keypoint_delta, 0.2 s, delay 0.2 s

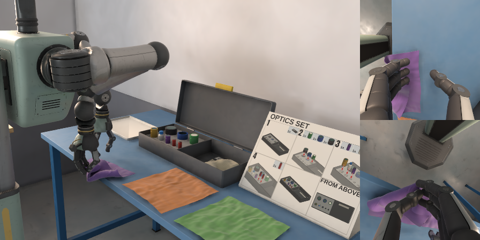R -340 615 1304, -1 100 0, -96 -1 29, 0, tips 0 -2 142, 23 1 144, 0 10 148, -23 1 144. L -319 603 1467, -4 100 -4, 70 5 71, 43, tips 0 30 144, 23 -30 146, 0 -30 146, -23 -30 146. Base. Camera 647, 1 30 95, 100 -2 0

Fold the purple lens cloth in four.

R500500500500500499500500499t500505497i500499500m500490496r500499500 L506500492510494514521505516t500497500i500503500m500503500r500503500 B500500500
